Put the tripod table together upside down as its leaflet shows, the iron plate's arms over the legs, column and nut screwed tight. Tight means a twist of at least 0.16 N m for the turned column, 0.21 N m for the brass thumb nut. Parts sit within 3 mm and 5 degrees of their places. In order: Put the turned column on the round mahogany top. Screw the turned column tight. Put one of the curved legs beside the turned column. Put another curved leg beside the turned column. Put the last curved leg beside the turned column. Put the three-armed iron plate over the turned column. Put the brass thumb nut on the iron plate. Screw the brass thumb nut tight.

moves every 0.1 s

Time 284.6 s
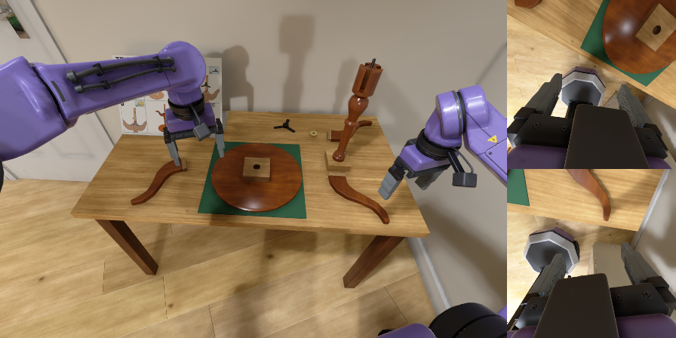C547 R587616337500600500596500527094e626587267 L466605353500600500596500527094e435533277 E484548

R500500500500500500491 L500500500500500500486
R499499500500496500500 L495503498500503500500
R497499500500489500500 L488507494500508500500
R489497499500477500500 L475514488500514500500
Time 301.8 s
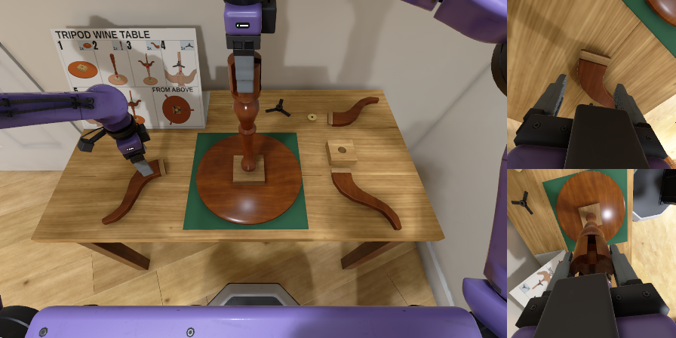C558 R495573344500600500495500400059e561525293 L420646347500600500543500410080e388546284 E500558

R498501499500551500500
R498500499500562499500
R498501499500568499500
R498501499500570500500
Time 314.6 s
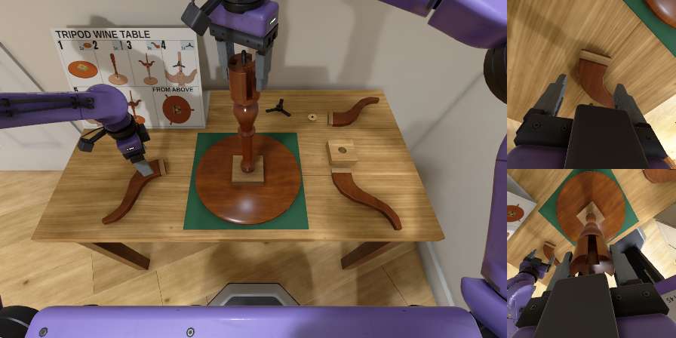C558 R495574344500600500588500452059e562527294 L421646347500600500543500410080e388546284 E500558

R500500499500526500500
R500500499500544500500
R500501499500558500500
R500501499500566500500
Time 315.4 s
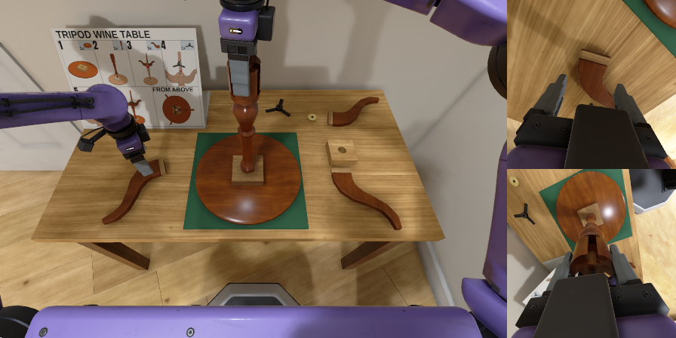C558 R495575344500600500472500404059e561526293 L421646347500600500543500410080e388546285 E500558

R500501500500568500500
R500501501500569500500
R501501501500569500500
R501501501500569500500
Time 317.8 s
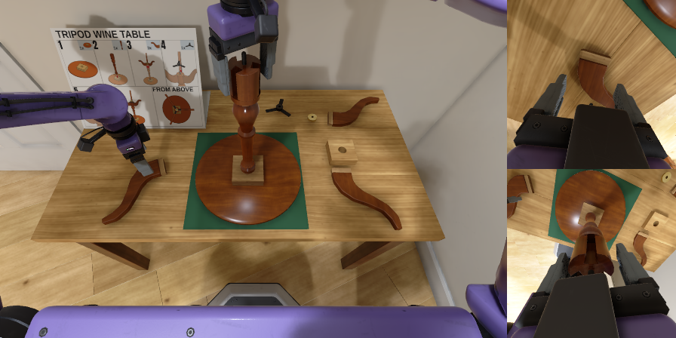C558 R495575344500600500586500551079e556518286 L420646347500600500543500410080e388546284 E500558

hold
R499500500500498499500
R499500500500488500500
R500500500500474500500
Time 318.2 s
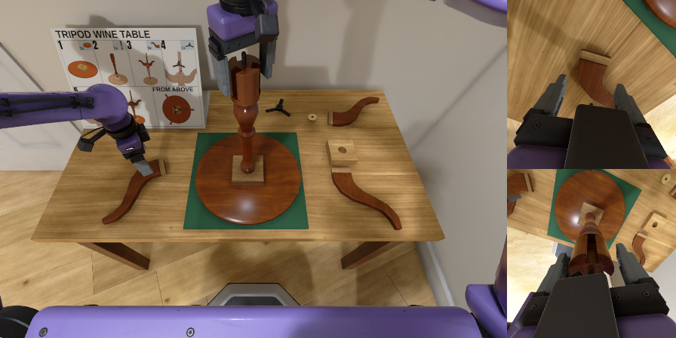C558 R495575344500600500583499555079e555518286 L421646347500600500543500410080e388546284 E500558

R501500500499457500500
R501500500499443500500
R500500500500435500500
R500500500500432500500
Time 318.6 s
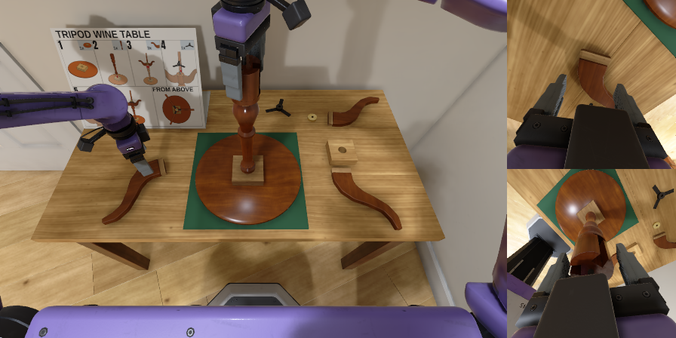C558 R495575344500600500533500594079e557520288 L421646347500600500543500410080e388546284 E500558

R500500499500431500500
R500500500500431500500
R500500500500432500500
R500500500500432500500
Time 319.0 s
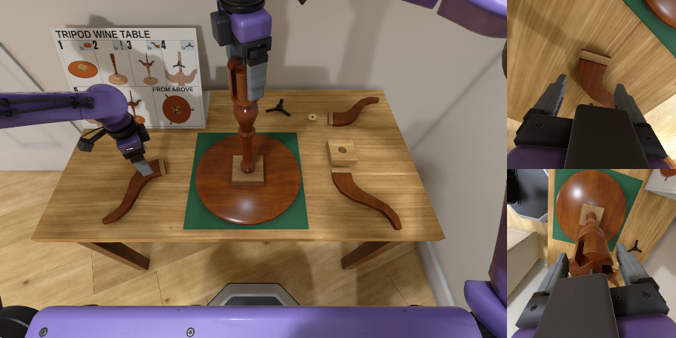C558 R495575344500600500448500586079e559522290 L421646347500600500543500410080e388546284 E500558

R500500500500432500500e502502502
R500500500500431500500
R500500500500431500500
R500500500500432500500
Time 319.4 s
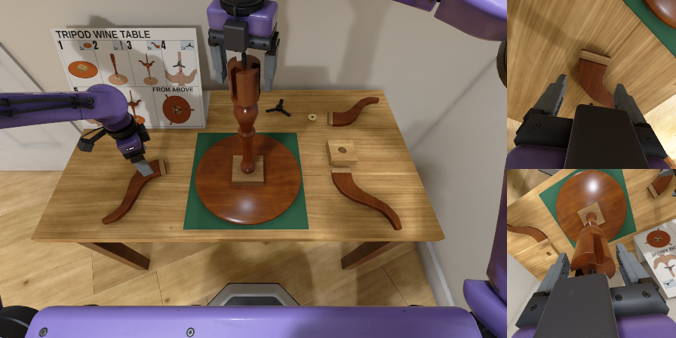C558 R495575344500600500401500515079e560524291 L421646347500600500543500410080e388546285 E500558

R500500500500432500500
R500500499500432500500
R500500500500432500500
R500500500500432500500
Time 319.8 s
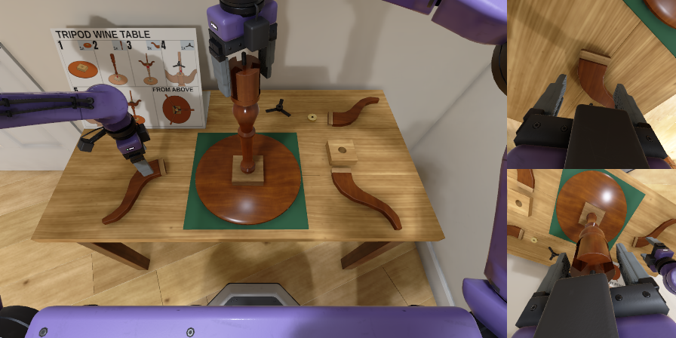C558 R495575344500600500418500443079e561525293 L421646347500600500543500410080e388546284 E500558

R500500500500431500500
R500500500499431500500
R500500500499432500500
R501500500500432500500
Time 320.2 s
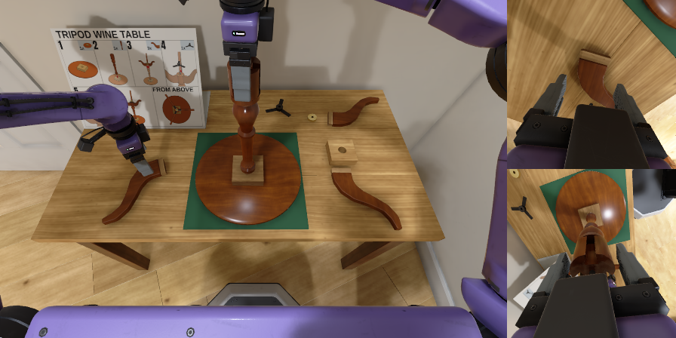C558 R495575344500600500502500400079e561526294 L421646347500600500543500410080e388546284 E500558

R501500500500432500500
R500499500500433500500e500499500
R500499500500444500500
R500500499500457500500
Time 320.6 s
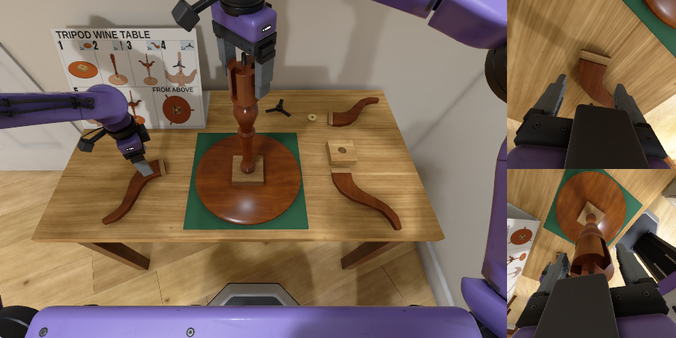C558 R495576344500600500575500434079e562527294 L421646347500600500543500410080e388546285 E500558

R500500500500476500500
R500500500500489500460
R500500500500498500460
R500500499500500500460
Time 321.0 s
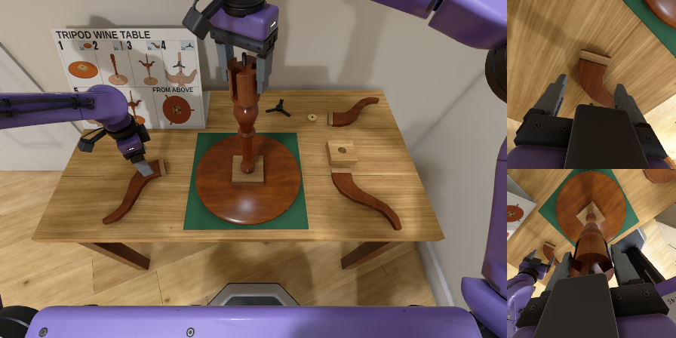C558 R495576344500600500588500452060e562527294 L421646347500600500543500410080e388546285 E500558

R501500500499501500490
R501500500499502500490
R501500500500513500490
R501500500500528500500
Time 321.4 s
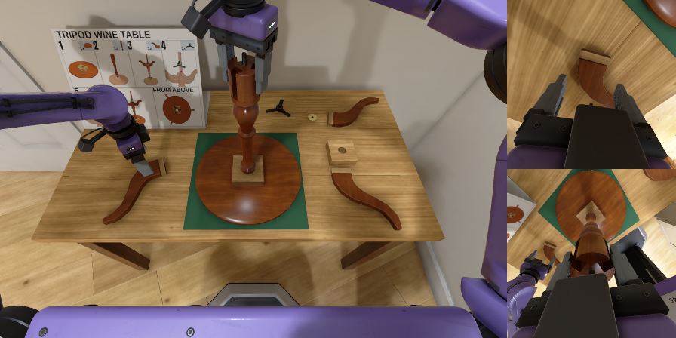C558 R495576344500600500585500448060e562527294 L421646347500600500543500410080e388546285 E500558

R501500500500546500500
R501500500500560500500
R501500500500567500500
R501500500500570500500
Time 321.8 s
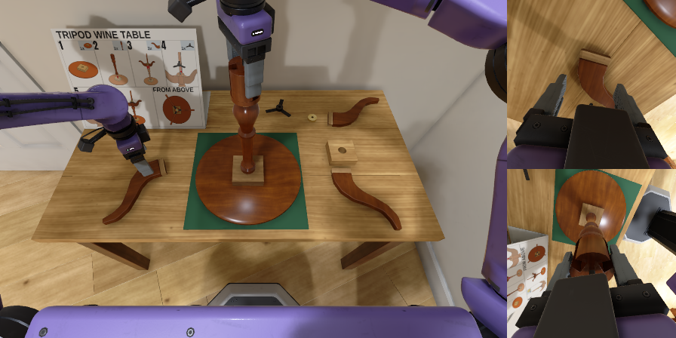C558 R495576344500600500533500406060e562527294 L421646347500600500543500410080e388546285 E500558

R501500500500570500500e497496496
R501500500500570500500
R501500500500570500500
R501500500500570500500
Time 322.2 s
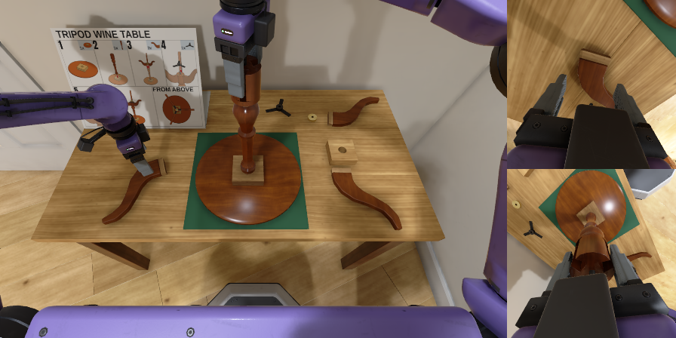C558 R495576344500600500447500415060e561525293 L421646347500600500543500410080e388546284 E500558

R501500500500570500500
R501500500500570500500
R501500500500571500500
R501500500500571500500
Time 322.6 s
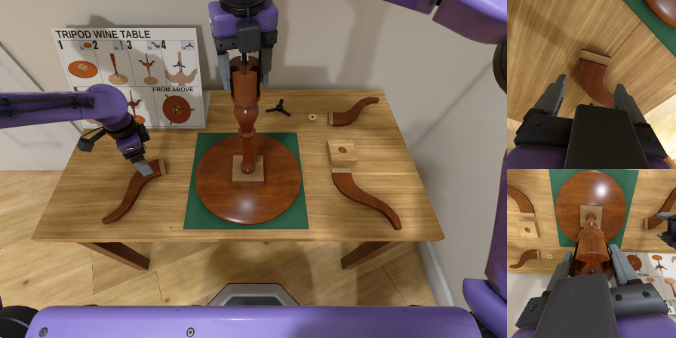C558 R495576344500600500401500488060e561525292 L421646347500600500543500410080e388546284 E500558

R501500500500570500500e496494495
R501500500500570500500
R501500500500570499500
R501500500500568499500
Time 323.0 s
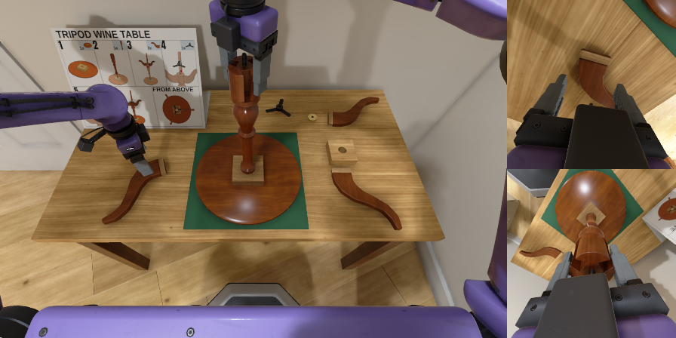C558 R495576344500600500429500570060e560523290 L421646347500600500543500410080e388546284 E500558

R501500500500556499500
R501500500500543499500
R501500500500532500500
R501500500500527500500
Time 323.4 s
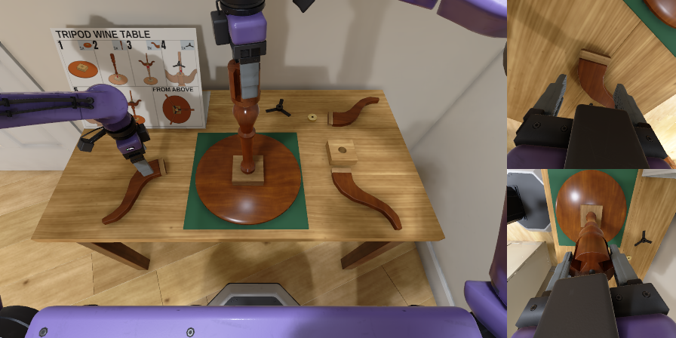C558 R495576344500600500477500597060e559522290 L421646347500600500543500410080e388546284 E500558

R500500500500521500500
R500500500500516500500
R500500500500509500500
R500500500500505500500
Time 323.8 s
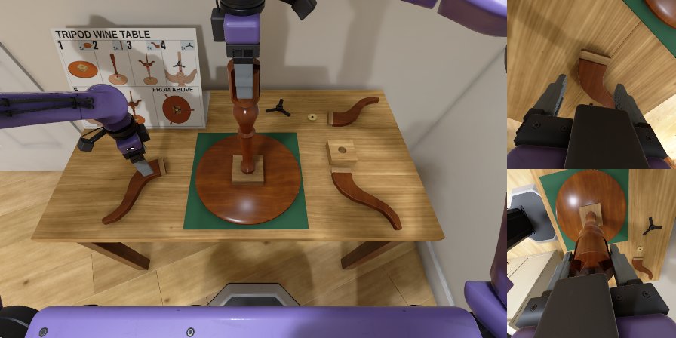C558 R495576344500600500501500600060e558521289 L421646347500600500543500410080e388546284 E500558

R500500500
hold
hold
R500500500500503500525
hold
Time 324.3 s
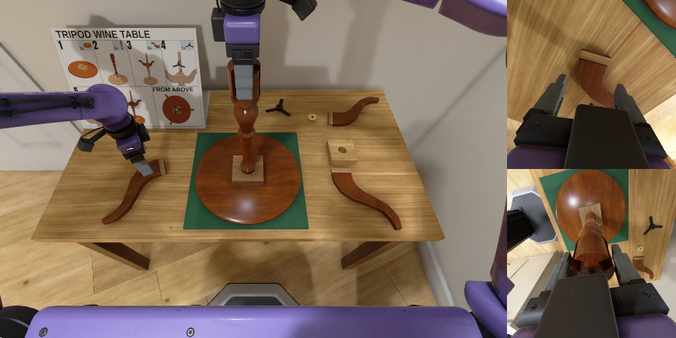C558 R495576344500600500502500600065e559521289 L421646347500600500543500410080e388546284 E500558

hold
hold
R500497500
R500493500
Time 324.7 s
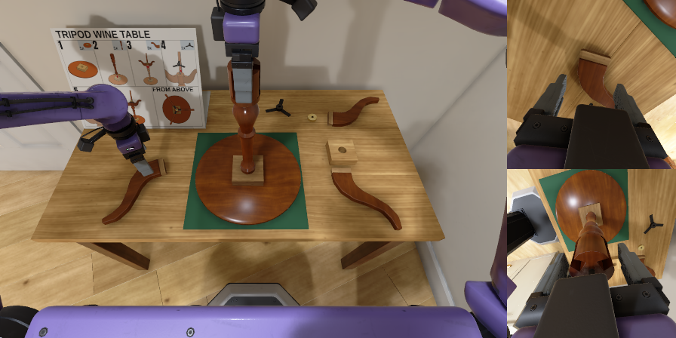C558 R495576344500600500504500600085e558521289 L421646347500600500543500410080e388546284 E500558

R500486500
R500479500
R500474499
R501474500
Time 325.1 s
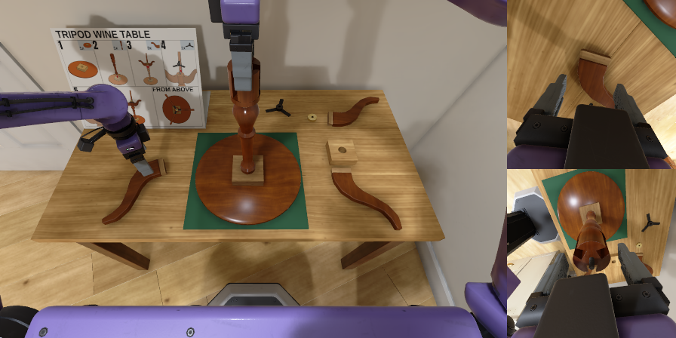C558 R495569344500600500504500600085e557520288 L421646347500600500543500410080e388546284 E500558

R505480500501498500500
R513490501501496500500
R525502502502491501500
R538515503502485501500
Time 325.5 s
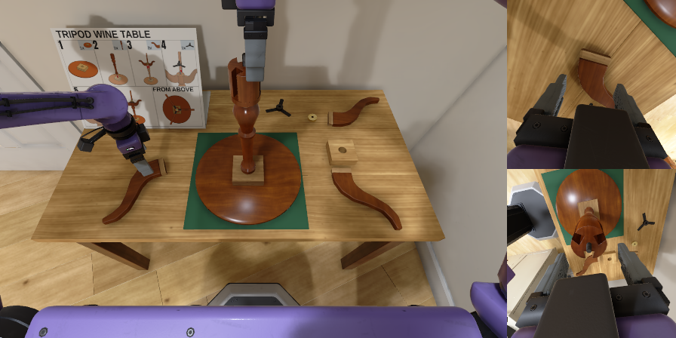C558 R499565344500600501499499600085e560518286 L421646347500600500543500410080e388546284 E500558

R548528502503478501496e550501496
R553537502503474501500e555506495
R553544501503472501500
R552548501503470500500
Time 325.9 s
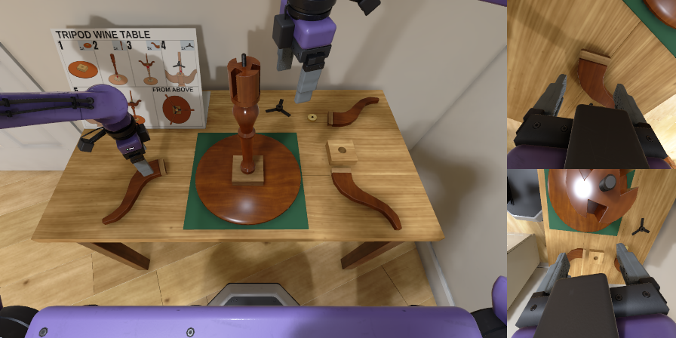C558 R520579345497600505465494593081e579520284 L421646347500600500543500410080e388546285 E500558

R549551500502469499500
R547553500502468499500
R545555498502467498500
R543557497502466498500
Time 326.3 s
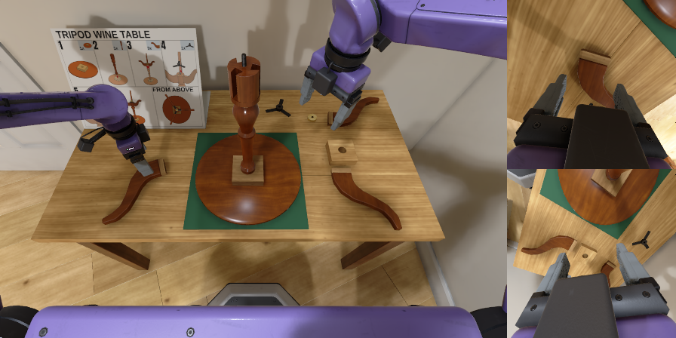C558 R537599345496600507430492571081e596529283 L420646347500600500543500410080e388546284 E500558

R541558495501466497500
R540559494500466497500
R540559492499466496500
R540558491498466496500
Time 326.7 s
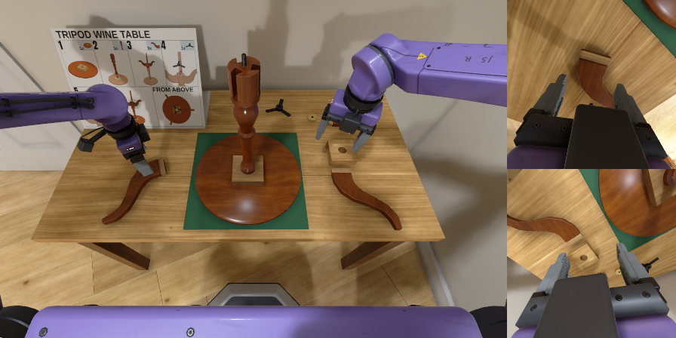C558 R550618343497600505408495539081e606538282 L421646347500600500543500410080e388546284 E500558

R539556490498468496500
R536554490498472497500
R529546492498478498500
R520535494498484498500
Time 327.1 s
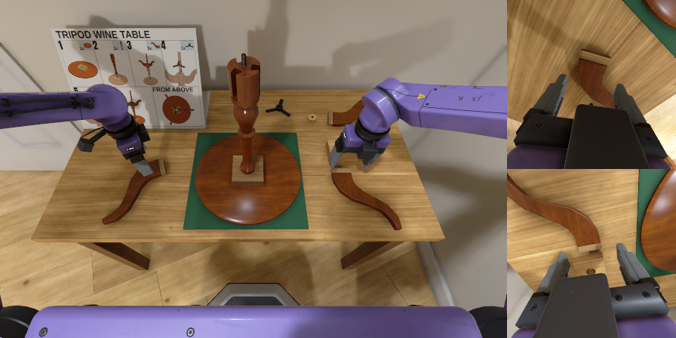C558 R564640339499600501400499500081e612546281 L420646347500600500543500410080e388546284 E500558

R511523497499491499500
R505515498500496499500
R502508500
R501503500500500500500
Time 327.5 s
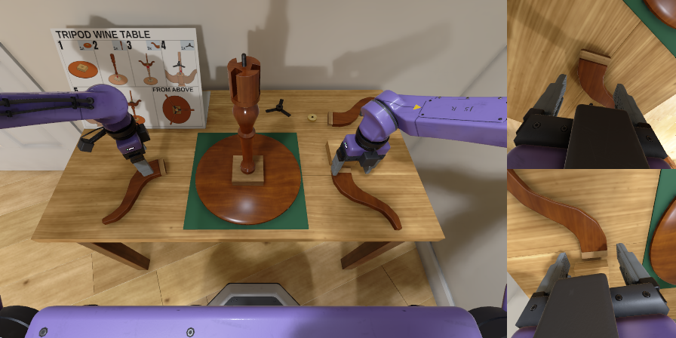C558 R566645339500600500400500494081e612549282 L421646347500600500543500410080e388546284 E500558

hold
hold
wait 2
R499506500
R499513500
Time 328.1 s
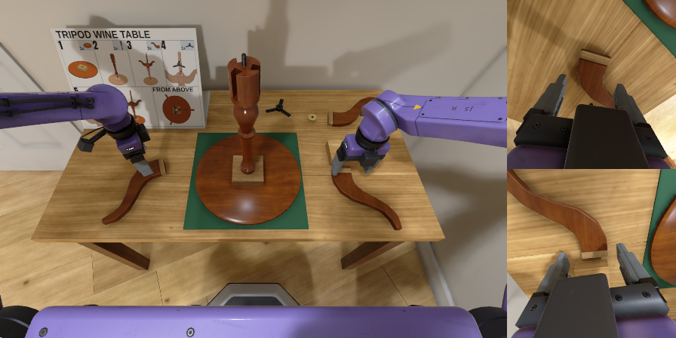C558 R566645339500600500400500495081e612549282 L421646347500600500543500410080e388546284 E500558

R498523500
R498529500
R498530500
R499526500
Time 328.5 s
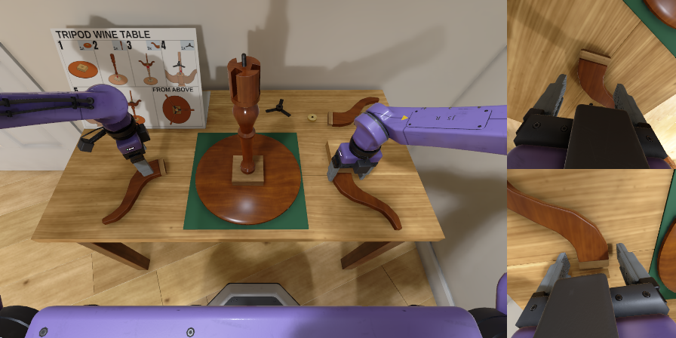C558 R566654339500600500400500495081e610553286 L421646347500600500543500410080e388546284 E500558

R500518500
R500511500
hold
hold
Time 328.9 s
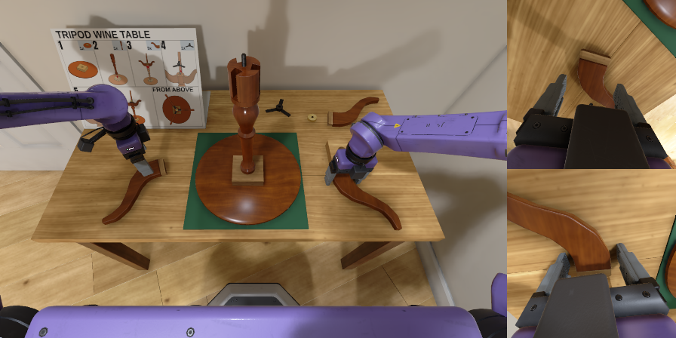C558 R566661339500600500400500495081e609556288 L420646347500600500543500410080e388546284 E500558

hold
R501500500500500500460
R501500500500500500460
R500500500500500500460
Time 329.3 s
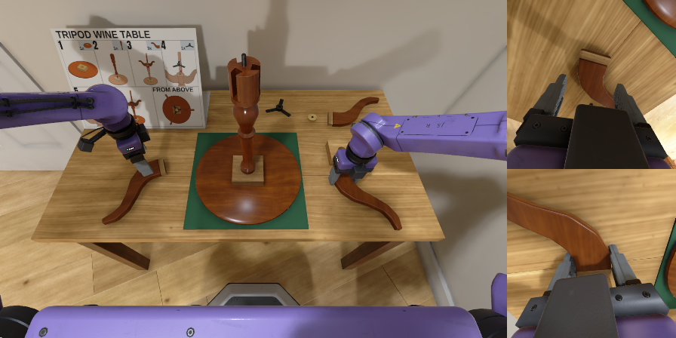C558 R566661339500600500400500495057e609556288 L421646347500600500543500410080e388546284 E500558

R500500500500500500460
R500499500500500500490
R500495500500500500490
R500490500500499500490
R499480500
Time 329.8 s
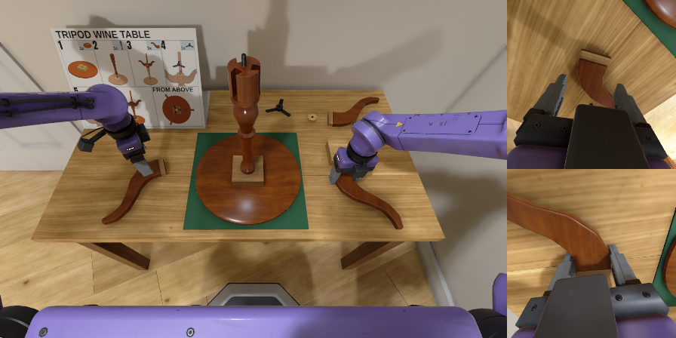C558 R566658339500600500400500494057e610555287 L420646347500600500543500410080e388546284 E500558

R498471499500497500500
R491460499501493500500
R483453500502488499500
R473446502507484497500e493470492
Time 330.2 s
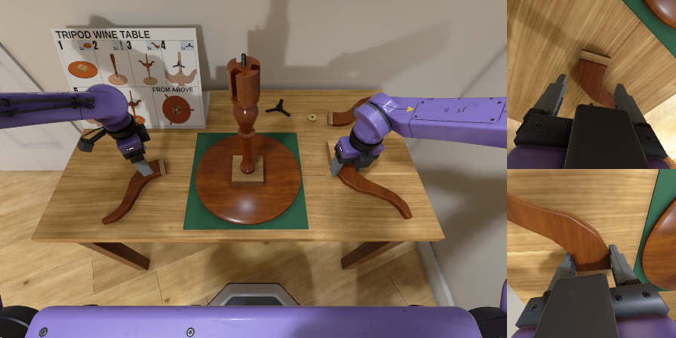C558 R562644339500600503401501484057e611549283 L420646347500600500543500410080e388546284 E500558

R467442503513481496500e489466491
R464439504518480494500e488464488
R463438505522480491500
R463437505524480488500
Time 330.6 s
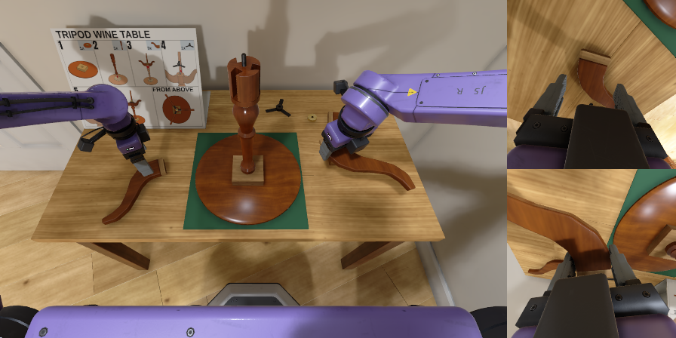C558 R549621341506596527409516462057e607536279 L420646347500600500543500410080e388546285 E500558

R464436505526479485500
R465435506528479482500
R465433506530479479500
R465432505531480476500
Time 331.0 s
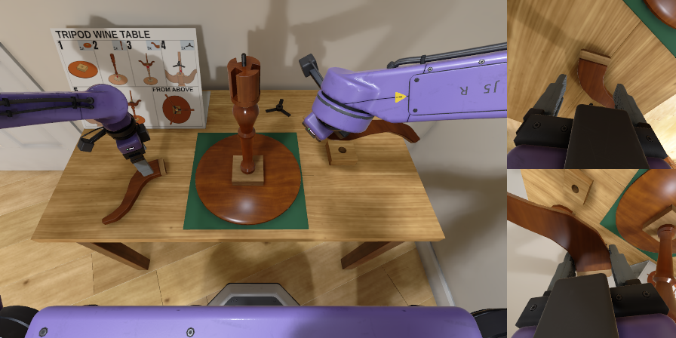C558 R536597343515577562430552452057e596521274 L420646347500600500543500410080e388546284 E500558

R464432504532481473500e453462480
R463432503532483470500e456472487
R462434502532485469500e460482495
R463439500531487470500e462488499
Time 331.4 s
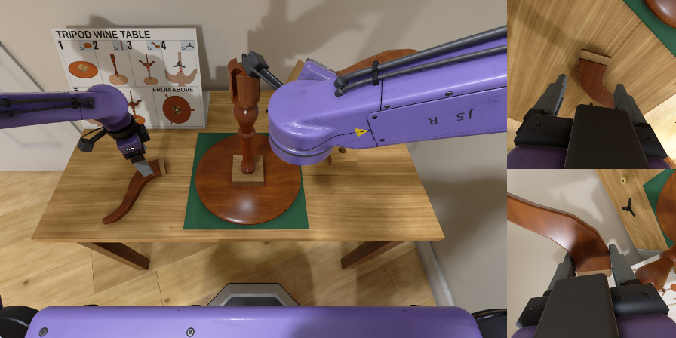C558 R524575344520544587461586465057e580509268 L421646347500600500543500410080e388546285 E500558

R464447499528490472500e462491500
R468458498524493475500e465494502
R473469498519496479500e469497503
R480482499513497483500e476500505
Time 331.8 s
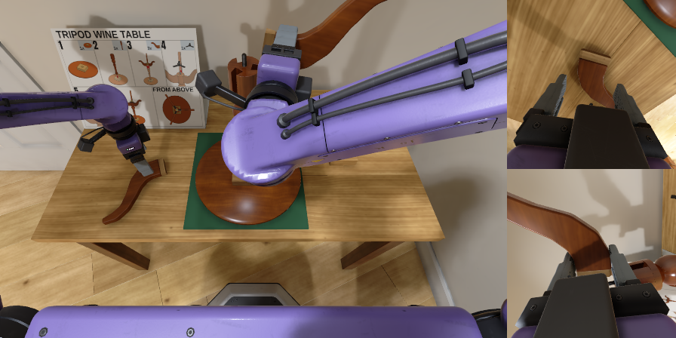C558 R511558343519506598498600495057e568507269 L421646347500600500543500410080e388546285 E500558

R486492500507499487500e481500503
R492499500503499492500
R496502499501500496500
hold
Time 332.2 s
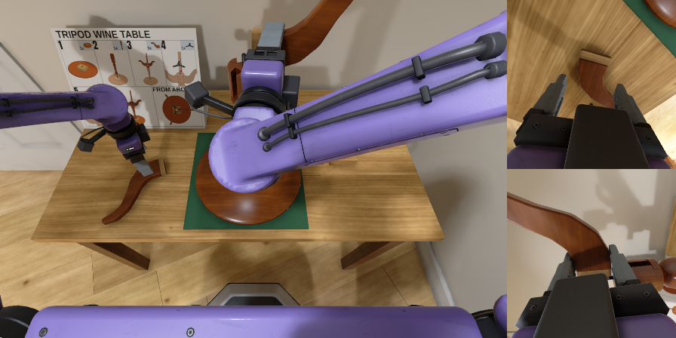C558 R508557343518499598508600499057e562507269 L421646347500600500543500410080e388546284 E500558

R500501500500500499500
hold
hold
hold
R501500501
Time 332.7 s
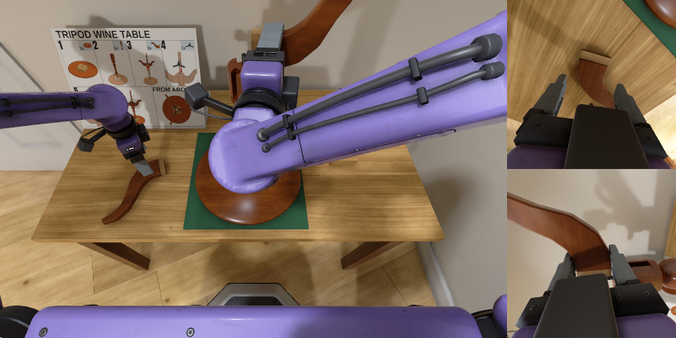C558 R507557343518499598508600499057e562507269 L421646347500600500543500410080e388546284 E500558

R502500503500499500500
R501502503
R501503501
R500505500
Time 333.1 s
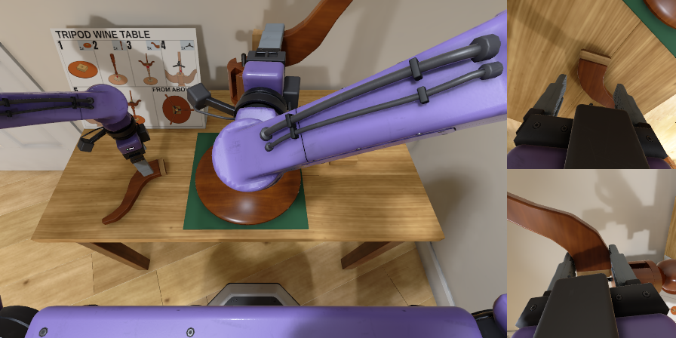C558 R508558344517499599508600499057e562507270 L420646347500600500543500410080e388546284 E500558

R500505500
R500507500
R499509500
hold
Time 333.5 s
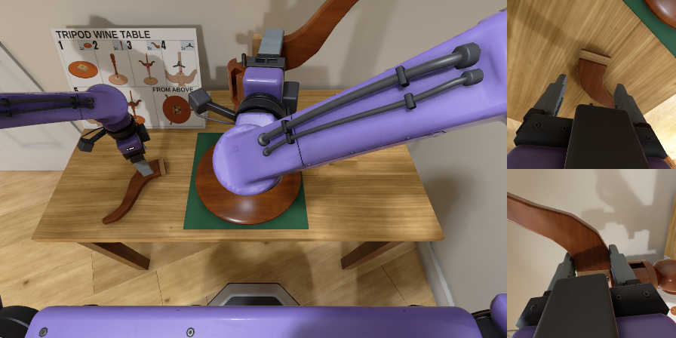C558 R508560344517499598507600500057e561508271 L421646347500600500543500410080e388546285 E500558

hold
hold
R501500500499500500500
hold
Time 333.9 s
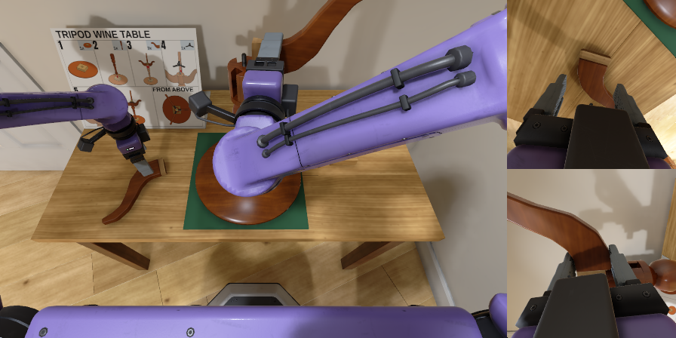C558 R508561344517500598508600499057e560508271 L421646347500600500543500410080e388546284 E500558

hold
R500505500
R500512500
R500519500
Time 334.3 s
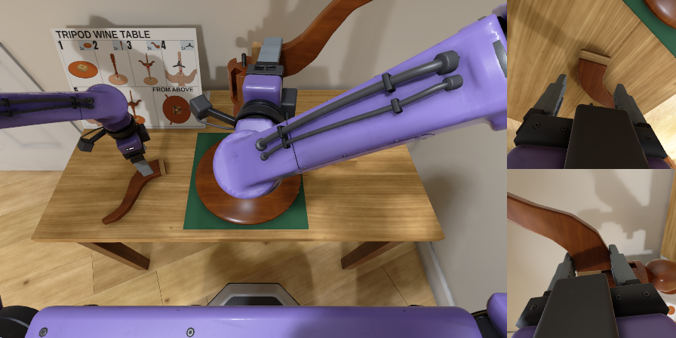C558 R507564344517500598508600499057e559508272 L421646347500600500543500410080e388546285 E500558

R500521500
R500521500
R500519500
R500515500
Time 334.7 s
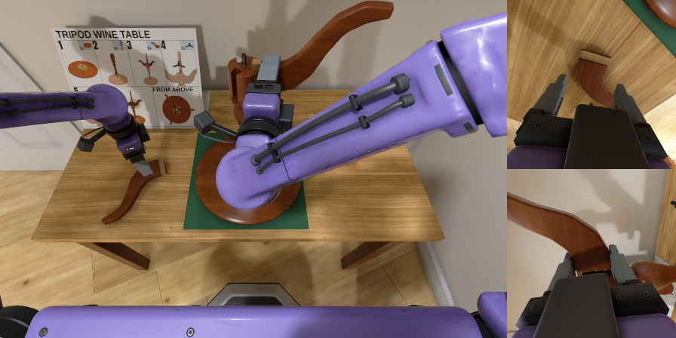C558 R507571344517500598508600499057e554510275 L421646347500600500543500410080e388546284 E500558

R501510500
R501506500
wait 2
R500501500500500500523
hold
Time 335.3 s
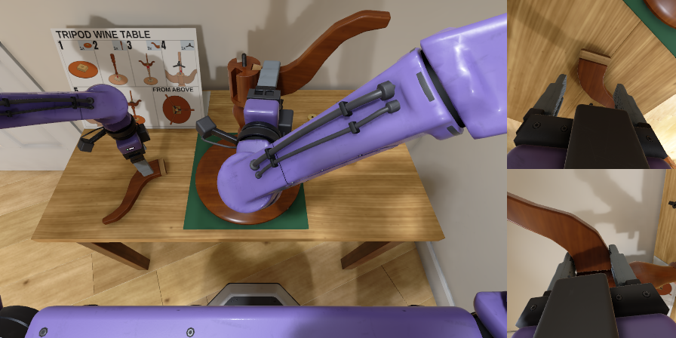C558 R508573344517500598508600499057e553511276 L421646347500600500543500410080e388546285 E500558

hold
hold
hold
hold
R500499499
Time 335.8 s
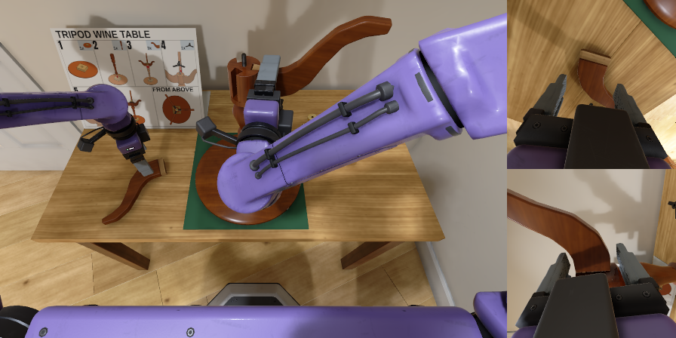C558 R508574344518500598508600499080e552511276 L421646347500600500543500410080e388546284 E500558

R499499495
R498500489
R497500479
R497501472499501503500
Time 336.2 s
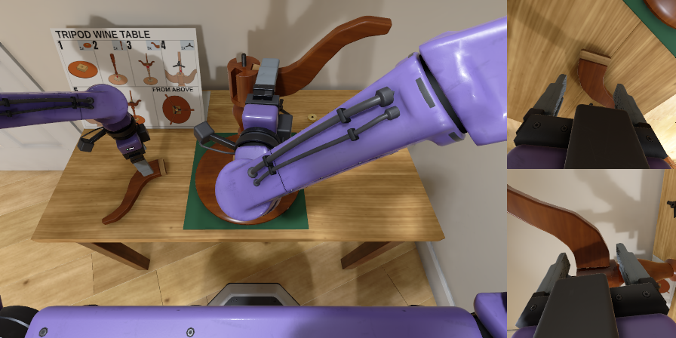C558 R507573341517500598508600499080e552510275 L421646347500600500543500410080e388546284 E500558

R501505470496503513500
R508511474493507524500
R522521482490513537500
R536531491488519546500
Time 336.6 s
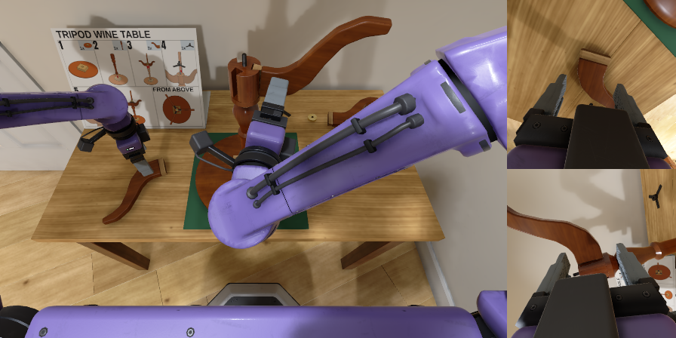C558 R508576331521509597488599493080e557511277 L421646347500600500543500410080e388546285 E500558

R548538499489524551500
R556542504490528552500
R561544507491532551500
R564546509492534549500
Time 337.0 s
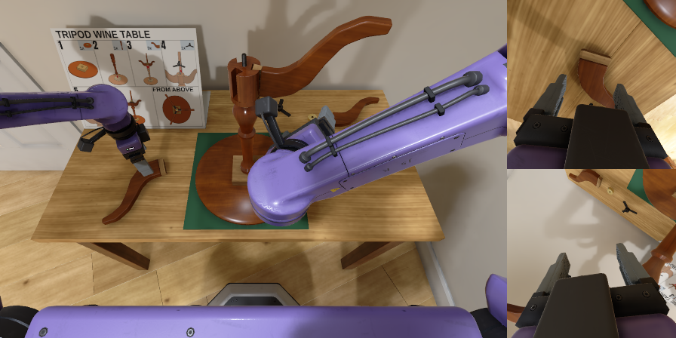C558 R528592331534544583423564497080e582526288 L421646347500600500543500410080e388546284 E500558

R564546510492536547500
R564545510492537545500
R564544510491538543500
R563543510490539540500
